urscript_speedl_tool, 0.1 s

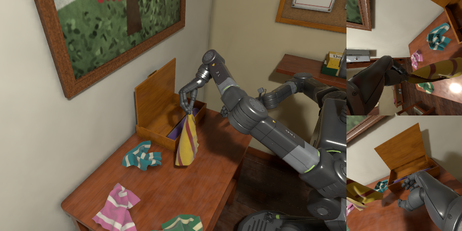R 270 791 996, -71 47 -53, -60 0 80, 38, tips 15 20 124, 21 73 125, 4 73 125, -12 74 122, -27 75 109. L 68 627 820, 5 81 -59, 100 -7 0, 0, tips 15 -45 125, 20 -56 127, 3 -47 126, -12 -47 122, -28 -49 109. Camera 982, 0 62 78, 100 0 0

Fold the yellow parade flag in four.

speedl(in_tool([0.000, 0.000, 0.000, 0.00, 0.00, 0.00]), a=5) # right
rq_move(154) # right
set_thumb([0.000, 0.000, 0.000]) # right
set_index([0.000, 0.000, 0.000]) # right
set_middle([0.000, 0.000, 0.000]) # right
set_ring([0.000, 0.000, 0.000]) # right
set_little([0.000, 0.000, 0.000]) # right
speedl(in_tool([-0.002, -0.005, 0.003, 0.00, 0.00, 0.00]), a=5) # left
rq_move(255) # left
set_thumb([0.000, 0.000, 0.000]) # left
set_index([0.000, 0.000, 0.000]) # left
set_middle([0.000, 0.000, 0.000]) # left
set_ring([0.000, 0.000, 0.000]) # left
set_little([0.000, 0.000, 0.000]) # left
